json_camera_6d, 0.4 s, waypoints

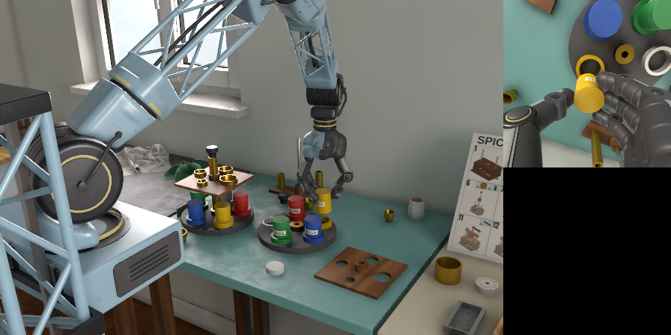R 195 62 1482, 4 93 37, -98 -4 22, 38, tips 0 -29 176, 30 21 176, 0 33 179, -30 20 176. Camera 713, -5 -93 -36
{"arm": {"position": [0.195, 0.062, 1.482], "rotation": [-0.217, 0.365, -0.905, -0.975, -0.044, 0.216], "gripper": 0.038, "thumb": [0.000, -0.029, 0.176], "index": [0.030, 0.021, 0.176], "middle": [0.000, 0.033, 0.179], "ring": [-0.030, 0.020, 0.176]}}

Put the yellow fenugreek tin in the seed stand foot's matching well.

{"arm": {"position": [0.185, 0.073, 1.467], "rotation": [0.187, 0.346, -0.919, -0.982, 0.095, -0.164], "gripper": 0.023, "thumb": [0.000, -0.023, 0.174], "index": [0.030, 0.021, 0.176], "middle": [0.000, 0.020, 0.176], "ring": [-0.030, 0.021, 0.177]}}
